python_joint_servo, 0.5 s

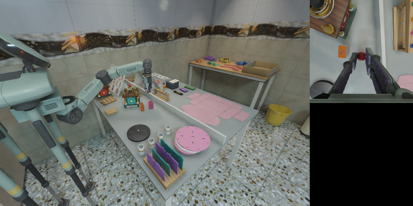R joints -31 113 87 66 79 105 -117, 840 -8 173, 5 16 -99, 99 -14 3, 22. Torso joints 573. Base. Camera 266 -894 663, 51 70 -51, 79 -61 -4
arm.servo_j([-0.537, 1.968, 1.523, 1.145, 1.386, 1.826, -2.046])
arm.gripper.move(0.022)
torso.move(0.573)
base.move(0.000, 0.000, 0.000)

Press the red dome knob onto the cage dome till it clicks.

arm.servo_j([-0.712, 2.064, 1.532, 1.141, 1.493, 1.852, -1.944])
arm.gripper.move(0.012)
